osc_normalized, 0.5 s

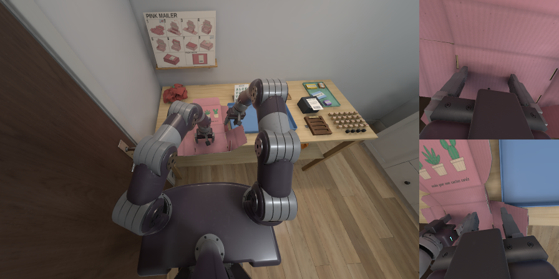R 554 -170 921, 11 20 -97, 7 -98 -19, 51. L 494 -3 816, 6 0 -100, 0 -100 0, 93. Base. Camera 8 -5 1622, 52 -3 -85, -6 -100 0

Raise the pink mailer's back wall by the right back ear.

[0.078, 0.111, -0.390, -0.258, 0.146, -0.001, 0.26, 0.002, 0.002, -0.003, 0.000, 0.000, 0.000, -0.99, 0.000, 0.000, 0.000]
